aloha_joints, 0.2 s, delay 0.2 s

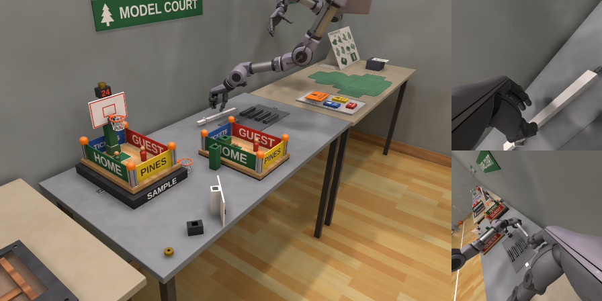R joints 1 50 128 97 -82 44, 349 -213 410, -57 67 -48, 82 38 -43, 96, tips 15 -12 123, 26 105 124, 5 106 125, -16 106 122, -40 102 103. L joints 17 -3 58 3 -36 -31, 575 245 62, 12 21 -97, -91 41 -2, 33, tips 15 -23 124, 23 -71 126, 5 -70 125, -11 -40 66, -27 -38 60. Torso joints 662. Base. Camera 20 1845 753, 26 -83 -49, -95 -31 1
[0.301, -0.048, 1.018, 0.058, -0.620, -0.543, 0.34, 0.015, -0.023, 0.124, 0.023, -0.071, 0.126, 0.005, -0.070, 0.125, -0.011, -0.040, 0.066, -0.027, -0.038, 0.060, 0.010, 0.876, 2.235, 1.689, -1.435, 0.768, 1.00, 0.015, -0.012, 0.123, 0.026, 0.105, 0.124, 0.005, 0.106, 0.125, -0.016, 0.106, 0.122, -0.040, 0.102, 0.103, 0.662, 0.000, 0.000, 0.000]

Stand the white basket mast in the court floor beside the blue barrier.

[0.354, -0.042, 0.828, 0.095, -0.483, -0.571, 0.30, 0.015, -0.025, 0.124, 0.023, -0.067, 0.126, 0.005, -0.067, 0.125, -0.011, -0.040, 0.066, -0.027, -0.038, 0.060, 0.009, 0.876, 2.235, 1.689, -1.434, 0.767, 1.00, 0.015, -0.012, 0.123, 0.026, 0.105, 0.124, 0.005, 0.106, 0.125, -0.016, 0.106, 0.122, -0.040, 0.102, 0.103, 0.662, 0.000, 0.000, 0.000]
